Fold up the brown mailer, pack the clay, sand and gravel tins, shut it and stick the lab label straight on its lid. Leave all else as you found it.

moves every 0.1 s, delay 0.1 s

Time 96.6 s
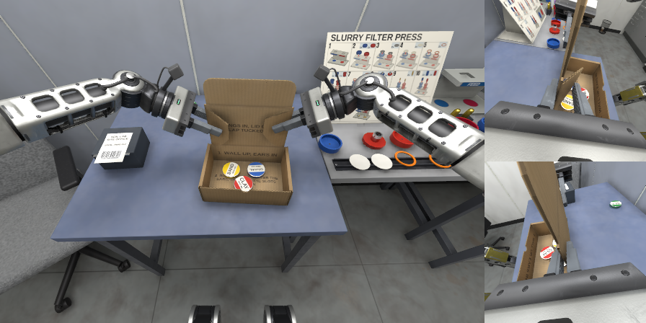C552 R520591350413550504501495600007e602562285 L488591350587550501498505400019e402549291 E500552

L502500502
L501500501500499500500
R499501499502501500500 L501500500502498500500
R499503492512501500500 L501502493512498500497
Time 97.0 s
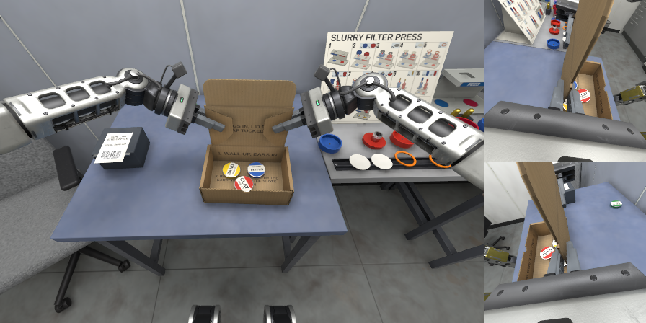C552 R521591350413550503501494600007e602562284 L488591351587550500497506400008e402549291 E500552

R498504485523501499500 L501504485523498499500
R498507481528501499500 L500506481529498499500
R498509481529501500500 L500508482529499499500
R498511482529501500500 L500511483529499498500
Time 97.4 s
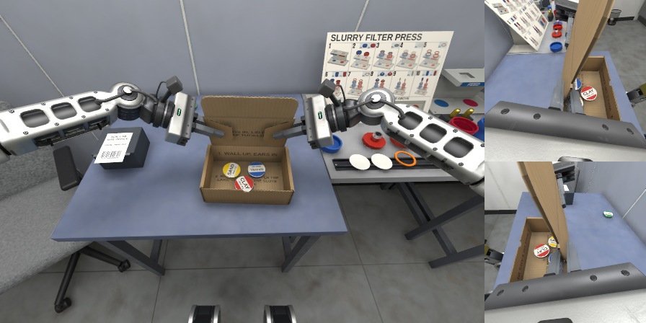C552 R520593344414547520500462592007e610566273 L488592344587547516497538408007e393552281 E500552

R498513483529501500500 L500512484529499498500
R498515485528501500500 L500514485528498498500
R498515487526501500500 L500514488526498498500
R499510492516501500500 L501509493516499498500
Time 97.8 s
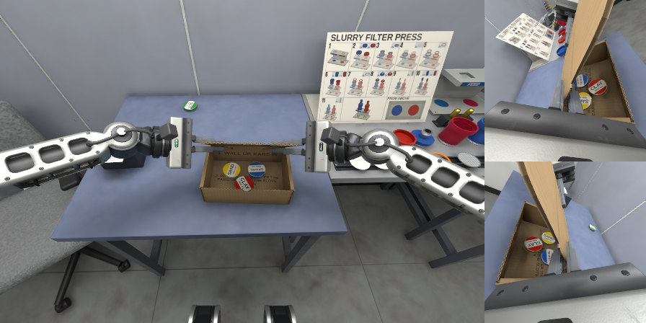C552 R520598337414535538500426568007e613572260 L488598338587535534497574432007e389563269 E500552

R499504497506501500500 L501503498506499499500
hold
hold
R499501501499500501506
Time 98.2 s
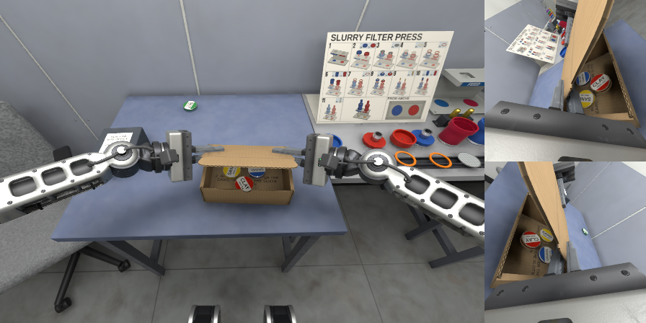C552 R520600335414531541500420560007e613573258 L488599336587531537497580440007e390565267 E500552

hold
R502500500500501501515
R513500499
R527500499
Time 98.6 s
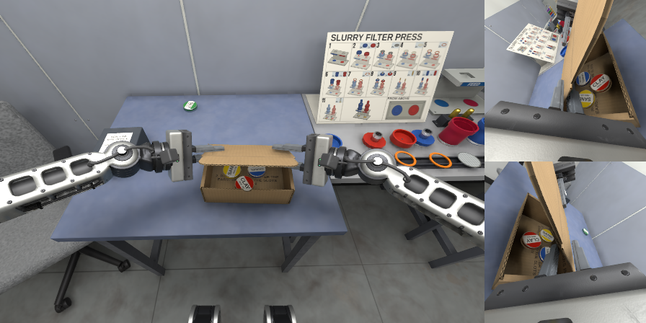C552 R520600335414531541500420560028e613573257 L488599336587531538497580440007e390564267 E500552

R537499500
R539494500
R523477497499499496500
R503461494497498493472
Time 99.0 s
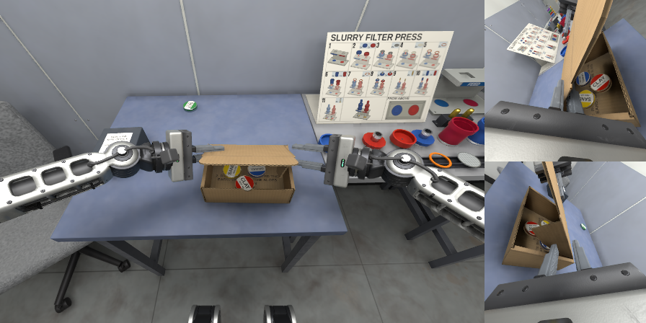C552 R534599335414531542501420560028e617570251 L488599336587531538498580440007e389564267 E500552

R485458490496498492500
R474465486496498491500
R465474484496497491500
R458483482496497492500
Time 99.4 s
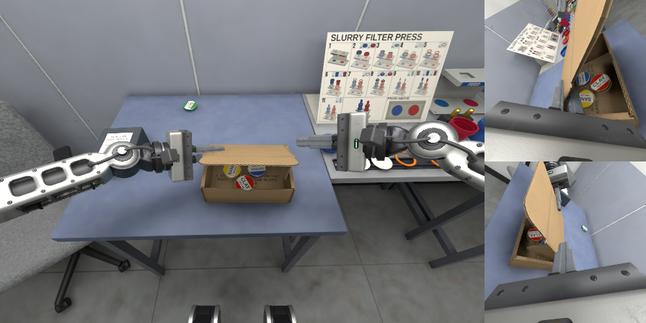C552 R529581330418544537488424564000e623556259 L488599336587531538498580440007e390565267 E500552

R455487482496498492500
R455488483496499492500
R454490484496499492500
R454494484496498492500
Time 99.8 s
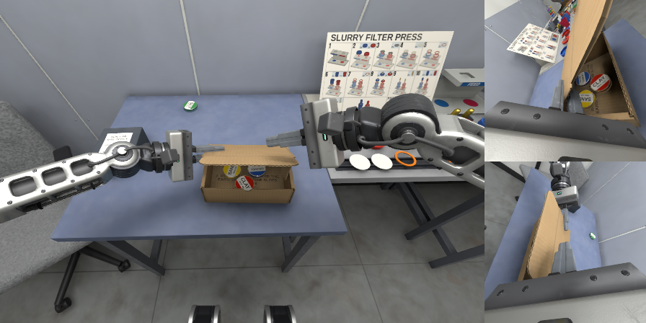C552 R509576322423556531476430568000e612561275 L488599336587531538498580440007e390565267 E500552

R454503486497498491500
R457513488497498492500
R473523485498499495500
R491530483
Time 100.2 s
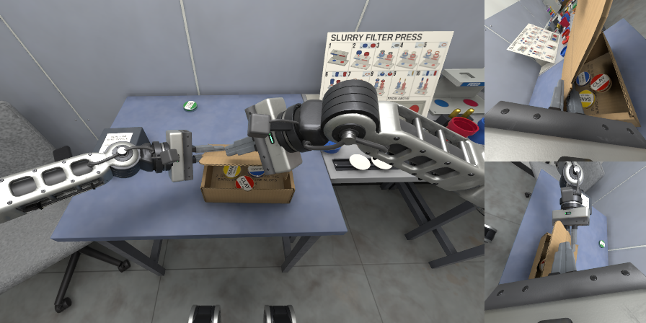C552 R492578317429566527467436570000e597566286 L488599336587531538498580440007e390565267 E500552

R500532488
R500533496
R501532506 L500498502
R501529513
